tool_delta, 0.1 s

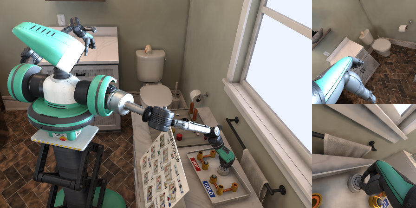R 413 1017 941, -1 100 0, 87 0 -49, 1, tips 16 35 124, 16 58 125, 6 45 63, -10 42 56, -22 41 51. L -394 647 1535, 0 100 0, -22 0 -97, 96, tips 15 12 123, 21 -106 124, 4 -106 125, -13 -107 122, -28 -104 102. Base. Camera 1884, 3 56 83, 100 -4 0

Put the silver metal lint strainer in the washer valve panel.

R500499504500500500499t500504499i500496499m500500501r500501500l500500500 L500500500 B500500500
